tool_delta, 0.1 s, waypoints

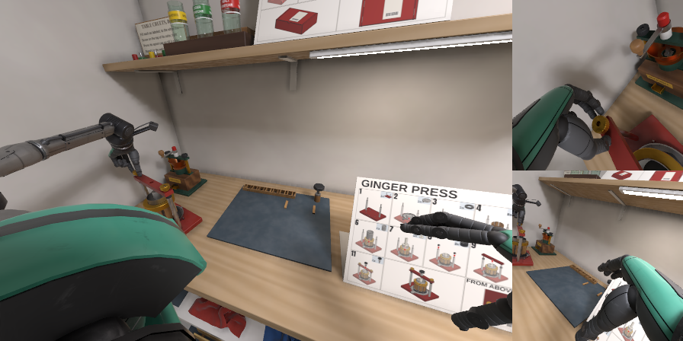R 243 256 147, -48 77 43, -12 -54 83, 96, tips 15 -12 123, 21 106 124, 4 106 125, -13 107 122, -28 104 102. L -484 300 585, 0 100 0, 75 0 -66, 35, tips 15 -21 124, 24 -71 125, 6 -72 125, -10 -41 62, -22 -40 57. Base. Head 46 26. Camera 527, -3 48 88, 100 5 0

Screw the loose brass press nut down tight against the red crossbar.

R500500501500500501500 L501499499500500410490t500494500i500505500m500506500r500501504l500501502 B500500500 E495498
